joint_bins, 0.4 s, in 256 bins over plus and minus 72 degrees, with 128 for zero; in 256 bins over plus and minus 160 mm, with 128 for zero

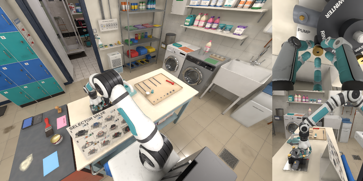R joints -14 45 86 -1 48 143, 653 146 106, 1 -1 -100, -63 -78 0, 38, tips 0 -27 146, 25 -9 147, 16 22 146, -16 22 146, -25 -8 146. Torso joints 767. Base. Head -33 44. Camera 12 143 856, 59 -39 -70, -55 -83 0

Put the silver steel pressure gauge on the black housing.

130 122 129 129 133 106 63 128 128 128 129 128 128 128 128 128 128 128 128 128 128 128 128 128 128 128 128 128
